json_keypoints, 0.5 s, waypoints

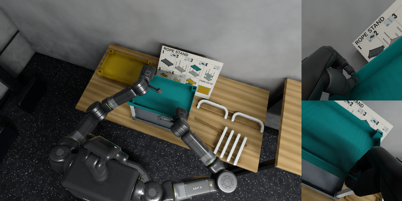R 485 -220 283, 3 12 -99, 100 -1 3, 0, tips 15 39 124, 17 50 125, 7 45 63, -10 43 56, -22 41 51. L 703 3 295, 40 11 -91, -92 5 -39, 0, tips 16 -41 123, 17 -52 125, 6 -45 63, -10 -43 56, -22 -42 51. Base. Camera 53 -228 1437, 39 14 -91, 33 -94 0
{"right": {"points": [482.3, -233.8, 402.0, 475.5, -219.8, 282.6, 495.4, -220.0, 283.1], "thumb": [14.9, 38.7, 123.7], "index": [16.8, 50.2, 124.9], "middle": [6.6, 44.7, 63.0], "ring": [-9.8, 43.3, 55.7], "little": [-21.6, 41.4, 50.9]}, "left": {"points": [655.9, -10.3, 404.4, 694.1, 3.3, 291.0, 712.5, 2.2, 298.9], "thumb": [15.7, -41.0, 123.0], "index": [16.8, -52.4, 125.4], "middle": [6.2, -45.0, 63.0], "ring": [-10.0, -43.1, 55.9], "little": [-21.9, -42.0, 51.2]}, "base": [0.0, 0.0, 0.000]}

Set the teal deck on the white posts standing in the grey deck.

{"right": {"points": [481.5, -233.1, 378.1, 474.6, -218.7, 258.7, 495.0, -218.9, 259.2], "thumb": [19.9, 67.8, 109.7], "index": [22.7, 23.0, 109.2], "middle": [6.6, 44.8, 63.0], "ring": [-10.0, 43.5, 55.5], "little": [-20.9, 40.5, 51.5]}, "left": {"points": [654.4, -9.6, 379.7, 693.7, 3.7, 266.6, 712.0, 2.5, 274.6], "thumb": [18.0, -64.0, 112.1], "index": [23.8, -20.3, 106.4], "middle": [6.2, -45.0, 62.9], "ring": [-10.1, -43.3, 55.7], "little": [-21.5, -42.0, 51.3]}}
